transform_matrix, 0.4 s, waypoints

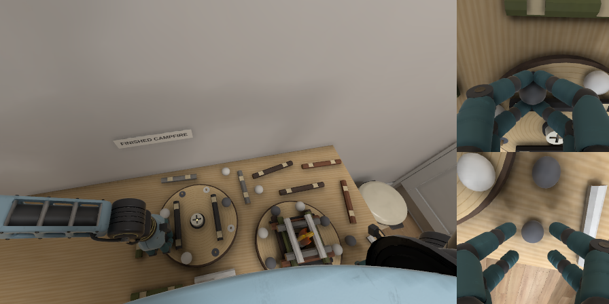R 96 -413 804, 0 0 -100, 23 -97 0, 35, tips 19 -25 131, 19 25 131, -19 25 131, -19 -25 131. L 277 147 815, 0 -7 -100, 100 0 0, 0, tips 19 8 130, 19 -7 130, -19 -8 130, -19 6 130. Base. Camera 120 -15 1463, 54 -11 -84, -19 -98 0
right matrix: 0.973 0.232 0.003 0.096 0.232 -0.973 0.001 -0.413 0.003 -0.001 -1.000 0.804; gripper: 0.035; thumb: 0.019 -0.025 0.131; index: 0.019 0.025 0.131; middle: -0.019 0.025 0.131; ring: -0.019 -0.025 0.131
left matrix: 0.004 1.000 0.003 0.277 0.998 -0.004 -0.068 0.147 -0.068 0.003 -0.998 0.815; gripper: 0.000; thumb: 0.019 0.008 0.130; index: 0.019 -0.007 0.130; middle: -0.019 -0.008 0.130; ring: -0.019 0.006 0.130
base: 0.000 0.000 0.000

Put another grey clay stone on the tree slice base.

right matrix: 0.972 0.234 0.004 0.097 0.234 -0.972 0.002 -0.412 0.004 -0.001 -1.000 0.777; gripper: 0.023; thumb: 0.019 -0.019 0.131; index: 0.019 0.019 0.131; middle: -0.019 0.019 0.131; ring: -0.019 -0.017 0.131
left matrix: 0.004 1.000 0.003 0.276 0.998 -0.004 -0.068 0.148 -0.068 0.003 -0.998 0.797; thumb: 0.019 0.004 0.128; index: 0.019 0.003 0.125; middle: -0.019 0.000 0.126; ring: -0.019 -0.003 0.126
